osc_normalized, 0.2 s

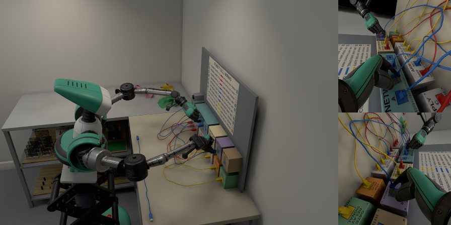R 714 -189 167, 70 0 -71, 1 100 1, 0, tips 19 38 123, 16 61 125, 7 46 63, -10 44 55, -22 42 51. L 728 142 169, 69 -4 -72, 2 100 -4, 1, tips 19 -35 124, 16 -59 126, 6 -45 63, -10 -43 56, -22 -42 51. Base. Camera 235 -1351 1091, 18 86 -48, 98 -20 -1

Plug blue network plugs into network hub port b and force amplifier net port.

[-0.020, -0.004, 0.000, 0.003, 0.009, -0.007, 1.00, 0.000, 0.000, 0.000, 0.000, 0.000, 0.000, 0.000, 0.000, 0.000, 0.000, 0.000, 0.000, 0.000, 0.000, 0.000, 0.000, 0.000, 0.000, 0.000, 0.000, 0.000, 1.00, 0.000, 0.000, 0.000, 0.000, 0.000, 0.000, 0.000, 0.000, 0.000, 0.000, 0.000, 0.000, 0.000, 0.000, 0.000, 0.000, 0.000, 0.000]
